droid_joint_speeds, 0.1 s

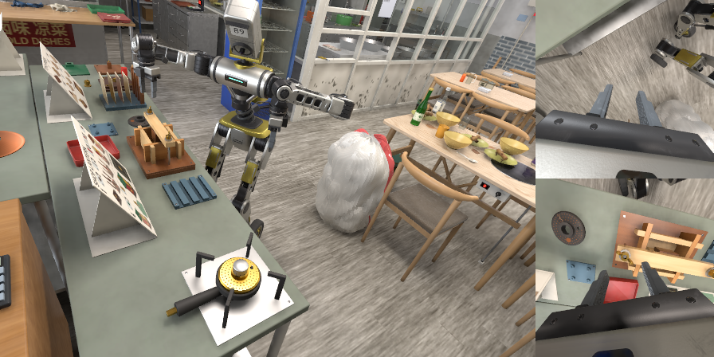R joints 100 69 -76 118 -75 109 58, 355 -293 1052, 0 0 -100, 11 99 0, 58. L joints 113 75 -94 122 -75 102 -22, 341 310 1032, 1 0 -100, -94 -34 -1, 42. Torso joints 384. Base. Camera 1343 666 1603, -77 -26 -58, -42 89 16

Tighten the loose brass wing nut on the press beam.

done
